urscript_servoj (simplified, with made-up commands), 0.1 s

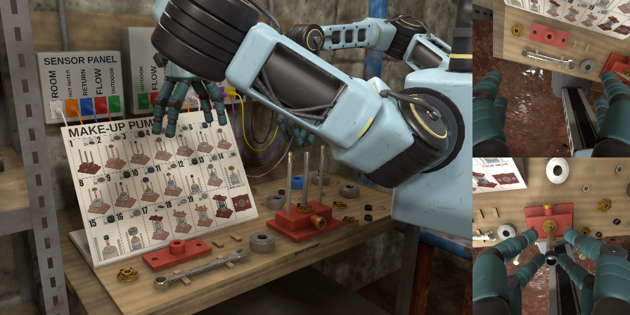R joints 121 31 -102 107 -64 87 1, 405 -69 234, 0 0 -100, -32 -95 0, 29, tips 18 -23 131, 19 22 131, -19 15 134, -19 -15 134. L joints 136 48 -115 97 -60 98 -46, 454 233 308, 0 0 -100, 0 -100 0, 112, tips 19 66 131, 19 -66 131, -19 -66 131, -19 66 131. Torso joints 648. Base. Camera -110 757 464, 63 -73 -28, -76 -65 0
right: servoj([2.1143, 0.5366, -1.7832, 1.8685, -1.1128, 1.5166, 0.0223])
right: rq_move(189)
right: set_thumb([0.018, -0.023, 0.131])
right: set_index([0.019, 0.022, 0.131])
right: set_middle([-0.019, 0.015, 0.134])
right: set_ring([-0.019, -0.015, 0.134])
left: servoj([2.3720, 0.8382, -2.0018, 1.6847, -1.0423, 1.7101, -0.8023])
left: rq_move(0)
left: set_thumb([0.019, 0.066, 0.131])
left: set_index([0.019, -0.066, 0.131])
left: set_middle([-0.019, -0.066, 0.131])
left: set_ring([-0.019, 0.066, 0.131])
set_torso([0.648])
set_base([0.000, 0.000, 0.0000])

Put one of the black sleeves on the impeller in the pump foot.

right: servoj([2.1061, 0.5270, -1.7598, 1.8804, -1.1066, 1.5159, -0.0333])
right: rq_move(188)
right: set_index([0.019, 0.023, 0.131])
right: set_middle([-0.019, 0.001, 0.129])
right: set_ring([-0.019, -0.001, 0.129])
set_base([0.000, 0.000, -0.0001])
